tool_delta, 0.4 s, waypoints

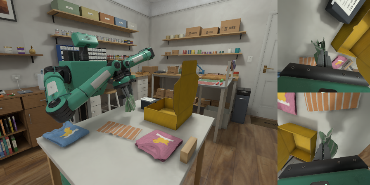R -73 234 831, 38 92 7, -89 35 28, 3. L -54 237 906, 25 93 -27, 89 -33 -30, 3. Base. Camera 401, 0 25 97, 100 0 0

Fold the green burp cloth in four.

R500500501500500501497 L501500501500500500498 B501500500
